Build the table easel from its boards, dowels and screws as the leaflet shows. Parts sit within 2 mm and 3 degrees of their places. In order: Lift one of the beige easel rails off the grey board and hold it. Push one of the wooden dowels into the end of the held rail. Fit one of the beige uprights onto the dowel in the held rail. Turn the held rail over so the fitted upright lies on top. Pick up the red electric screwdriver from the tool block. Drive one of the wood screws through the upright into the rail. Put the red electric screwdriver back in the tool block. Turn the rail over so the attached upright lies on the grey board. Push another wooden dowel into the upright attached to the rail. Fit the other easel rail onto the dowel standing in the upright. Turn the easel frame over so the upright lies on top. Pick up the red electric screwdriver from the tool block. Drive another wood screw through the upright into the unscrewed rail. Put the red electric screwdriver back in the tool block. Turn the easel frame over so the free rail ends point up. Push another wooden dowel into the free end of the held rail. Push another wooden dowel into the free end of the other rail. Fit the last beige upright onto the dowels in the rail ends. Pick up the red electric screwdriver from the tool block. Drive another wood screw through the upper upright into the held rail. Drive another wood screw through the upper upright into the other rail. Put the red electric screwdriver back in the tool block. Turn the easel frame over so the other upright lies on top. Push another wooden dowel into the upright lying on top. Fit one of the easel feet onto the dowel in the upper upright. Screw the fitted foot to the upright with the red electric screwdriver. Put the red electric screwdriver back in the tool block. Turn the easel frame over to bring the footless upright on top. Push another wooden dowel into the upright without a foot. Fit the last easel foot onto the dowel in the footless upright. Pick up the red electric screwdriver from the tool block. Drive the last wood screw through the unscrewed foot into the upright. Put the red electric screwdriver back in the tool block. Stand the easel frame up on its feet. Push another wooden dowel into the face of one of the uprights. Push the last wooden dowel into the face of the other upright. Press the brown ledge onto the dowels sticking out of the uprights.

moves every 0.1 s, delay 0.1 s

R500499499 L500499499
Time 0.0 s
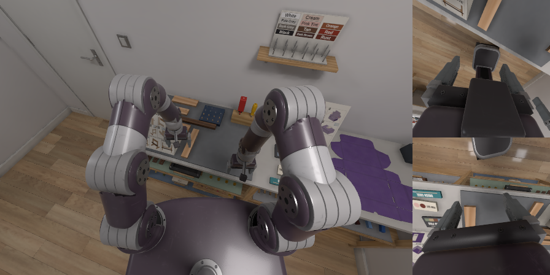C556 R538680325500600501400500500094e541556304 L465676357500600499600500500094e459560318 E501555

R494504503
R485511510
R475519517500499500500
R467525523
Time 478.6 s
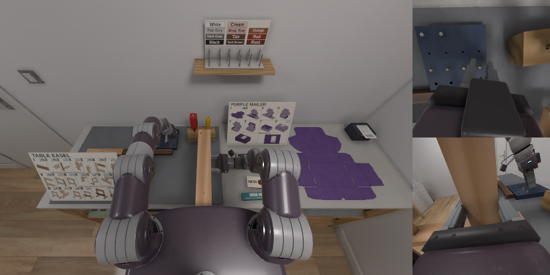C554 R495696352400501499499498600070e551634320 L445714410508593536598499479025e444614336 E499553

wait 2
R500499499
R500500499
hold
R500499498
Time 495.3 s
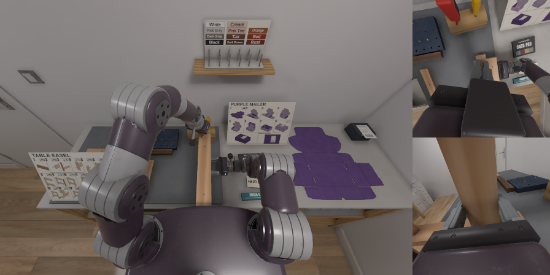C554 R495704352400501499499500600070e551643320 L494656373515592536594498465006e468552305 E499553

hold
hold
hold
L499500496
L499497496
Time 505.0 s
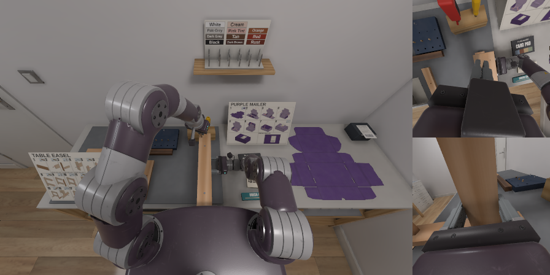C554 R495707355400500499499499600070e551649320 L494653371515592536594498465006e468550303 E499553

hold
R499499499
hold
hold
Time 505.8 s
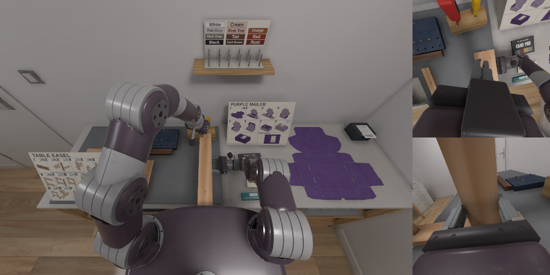C554 R495708356400499499499500600070e551650320 L494653371515592536594498465006e468551303 E499553

R500498499497500501500
hold
R499498499
hold
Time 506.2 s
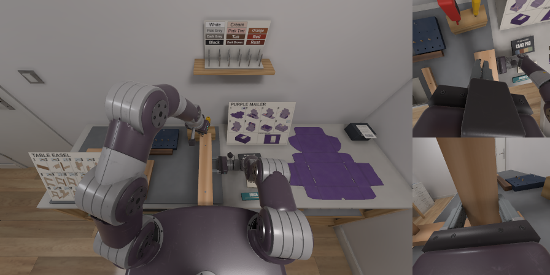C554 R495708356400499499499500600070e551651320 L494653371515592536594498465006e468551303 E499553

R499499499500500500524
hold
hold
hold
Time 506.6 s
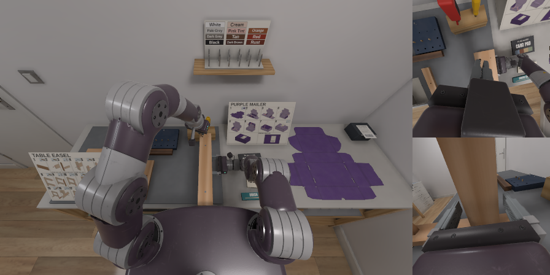C554 R495708356400499498498499600094e551651320 L494653372515592536594498465006e468551303 E499553

R500498499500500500500
R500493498501500499500
R499486498
R499479499501500499500
R499477499
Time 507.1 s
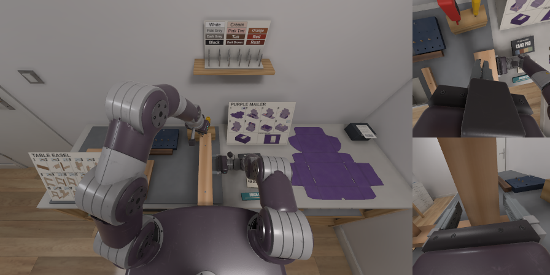C554 R495704355400500499499499600094e551643321 L494653371515592536594498465006e468551303 E499553

R499479499
R499484498
R500490499
R500494499
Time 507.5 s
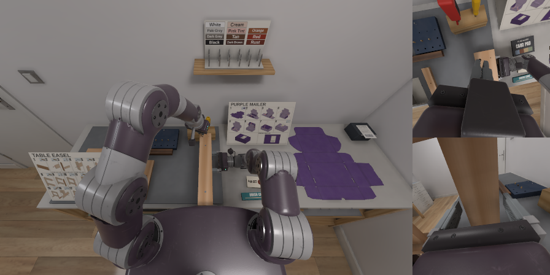C554 R495696355400501499499498600094e551636322 L494653372515592536594498465006e468551303 E499553

hold
hold
R500500499500500500460
R500499499500500500460
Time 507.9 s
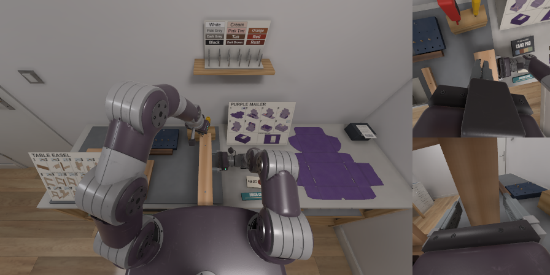C554 R495695355400500499499498600092e551636322 L494653372515592536594498465006e468551303 E499553

R499499499500500500460
R499499499500500500490
R499499499500500500490
R499499499500500500490
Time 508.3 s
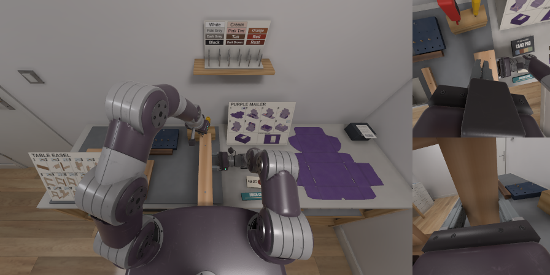C554 R495695355400501499499498600070e551636322 L494653371515592536594498465006e468551303 E499553

hold
hold
hold
hold
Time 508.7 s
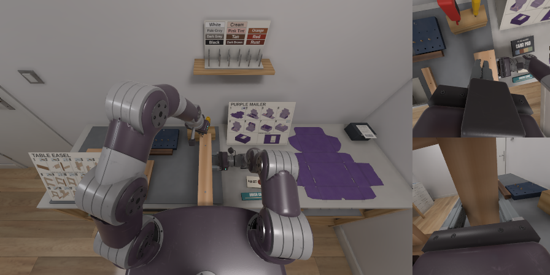C554 R495695355400501499499498600070e551636322 L494653372515592536594498465006e468551303 E499553

hold
hold
hold
R498499499
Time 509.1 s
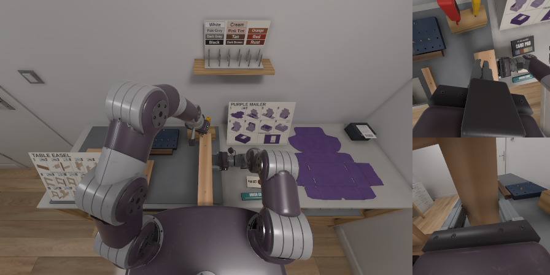C554 R495695355400501499499498600070e551636322 L494653372515592536594498465006e468551303 E499553

hold
hold
hold
hold
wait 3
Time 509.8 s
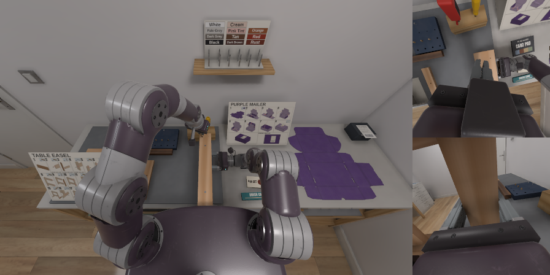C554 R495695355400501499499498600070e551636322 L494653372515592536594498465006e468551303 E499553

L500501501
L500504503
L501507504499500501500
L501508505
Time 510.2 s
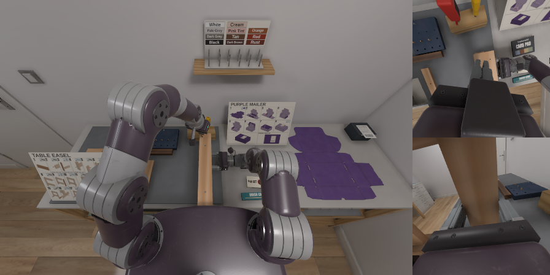C554 R495695355400501499499498600070e551636322 L494655373515592536594499465006e468552305 E499553

L501508505
L500507504500500500500
L500506501
L500504499
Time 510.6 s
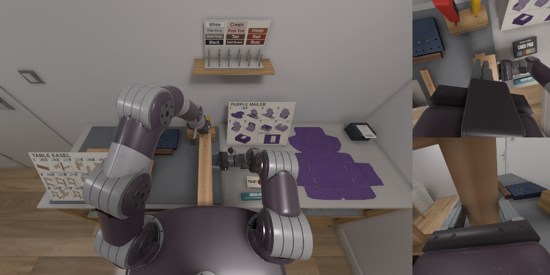C554 R495695355400501499499499600070e551636322 L495659375514593535594499465006e469555308 E499553

L499504498
L499504499
L499503499
L499503498
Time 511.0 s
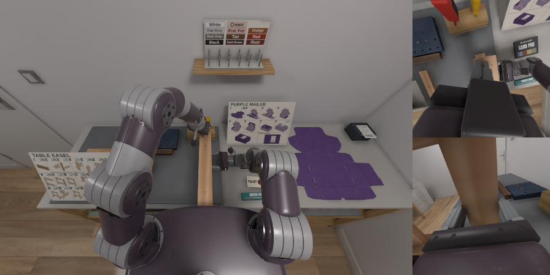C554 R495695355400501498498499600070e551636322 L495660375514593535594499465006e470556309 E499553

hold
hold
hold
L499505497
L499507497
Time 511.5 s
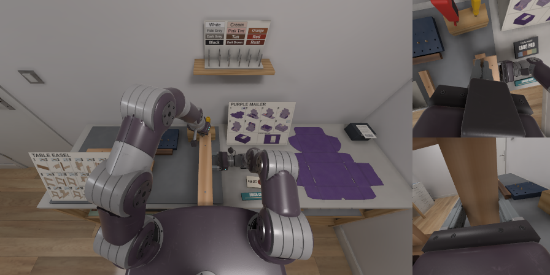C554 R495695356400501498498499600070e551636322 L495661375514592535594499465006e470556309 E499553

L500504498
L500501498499500500511
hold
hold
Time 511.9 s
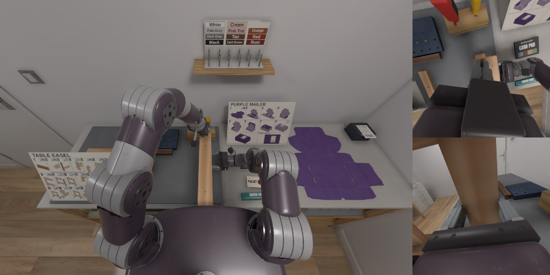C554 R495695355400501498498499600070e551636322 L495661375514593535594499465018e470557310 E499553

hold
L499497499
L499491498
L501486496
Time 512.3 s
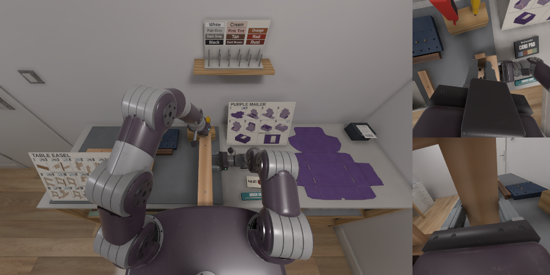C554 R495695355400501498498499600070e551636322 L495661375514593535594499465017e470556309 E499553

L504491493
L506499492
L505505494
L502507496
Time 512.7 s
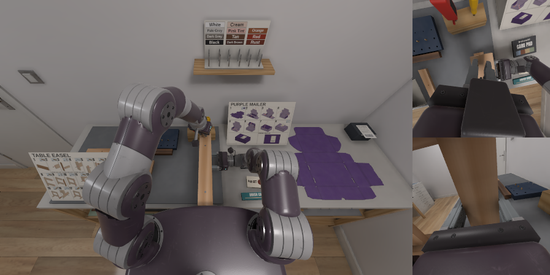C554 R495695356400501498498499600070e551636322 L497659373514593535594499465017e471555307 E499553

L499508497
L498510497
L498513497
L499514497
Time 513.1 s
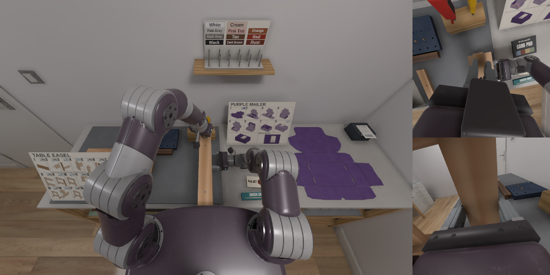C554 R495695356400501498498499600070e551636322 L497660373514592536594499465017e471556308 E499553

L499514497
L498512497
hold
hold
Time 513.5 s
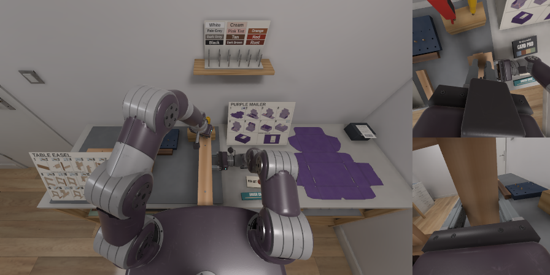C554 R495695356400501498498499600070e550636323 L497661373514592537594500465017e471556309 E499553

hold
L499513497
L499514497
hold
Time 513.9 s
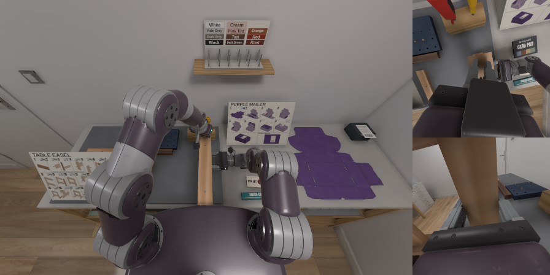C554 R495695356400501498498499600070e551636323 L497661373514592537594500465017e471556309 E499553

L499514497497500500500
hold
hold
L499501497
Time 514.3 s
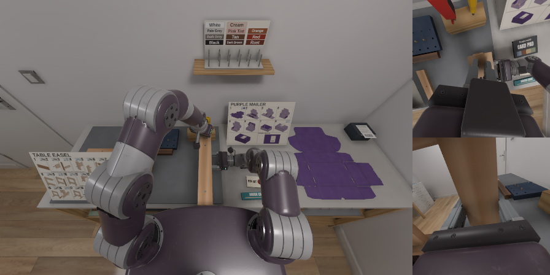C554 R495695356400501498498499600070e551636323 L497661373514592537594500465017e471556309 E499553

L496489497498500500503
R499500499 L486479496500500500500
L472478490501499501507
L461487486503497501500
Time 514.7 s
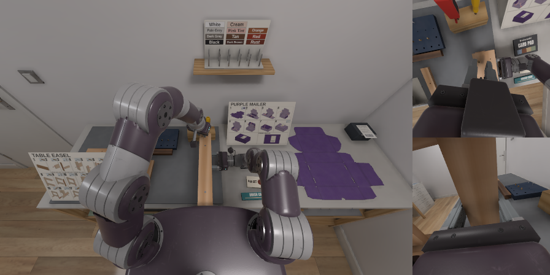C554 R495695356400500498498499600070e551636322 L491655370513592536594501466026e467551303 E499553

L454496484504495501505
L451499483505494501500
L450500483505494502505
L450503483505493503500
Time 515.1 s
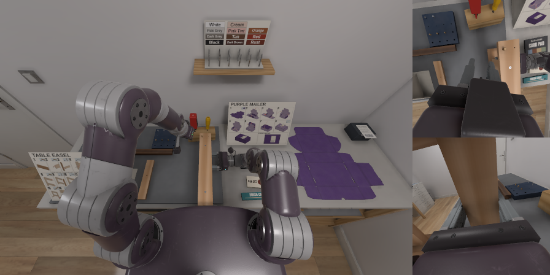C554 R495695356400500498498499600070e551636322 L471654364508590543596504474036e459546297 E499553

L451507484504493503505
L451513484502492503500
L452519485501492504505
L456527485500493504500
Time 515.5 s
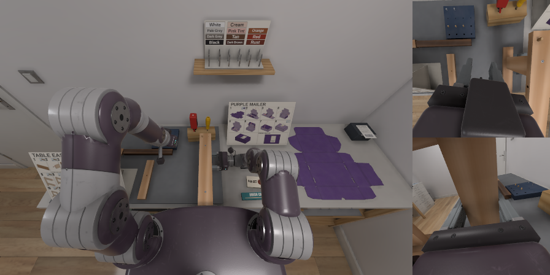C554 R495695356400500498498499600070e551636322 L451659357500588547598509484046e451548295 E499553

L460533485499494503505
L464536486499495503500
L466537487499496502505
L469537487499497501500
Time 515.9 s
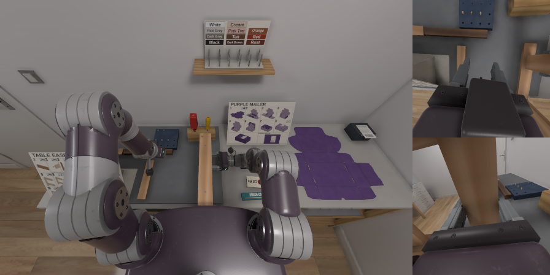C554 R495695356400501498498499600070e551636322 L436675351494589545599512491056e443557304 E499553

L469538487499498499505
L469537488500498497500
L469538487502497496505
L470538488504496495500
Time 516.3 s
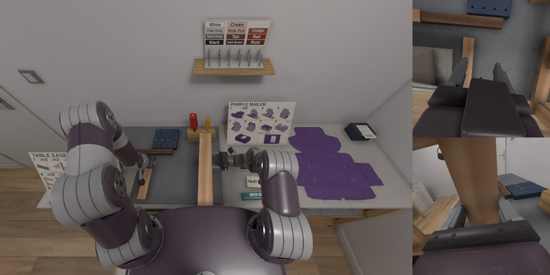C554 R495695356400501499499499600070e551636322 L422692346496589545600507494066e428571310 E499553

L472536489505496495503
L476529491505497496500
L482522492505497497500
L489513495503498498500
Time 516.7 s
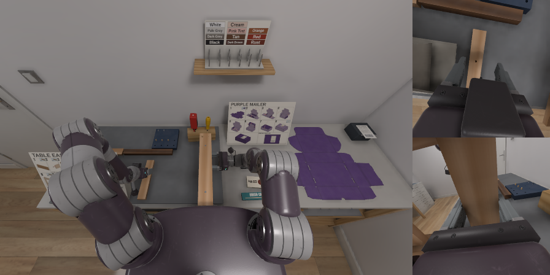C554 R495695356400501499499499600070e551636322 L412705342500586552600501500069e414586310 E499553

L495506498
L498501499501499500500
hold
hold
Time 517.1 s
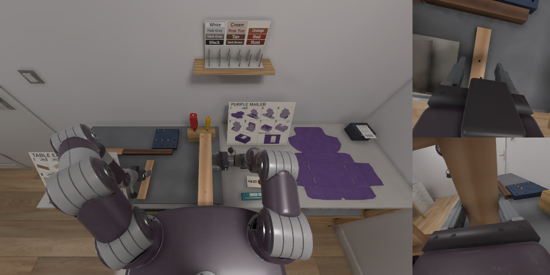C554 R495695356400501498498499600070e551636322 L411707342500585553600500501069e411588309 E499553

hold
hold
hold
L501500500
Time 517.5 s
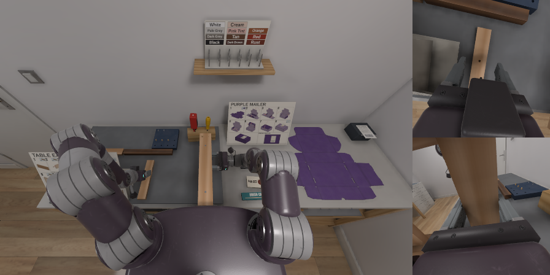C554 R495695356400501498498499600070e551636322 L411707342500585553600500501069e411588309 E499553

Le520502479
Le519501479
Le519501478
Le519501478
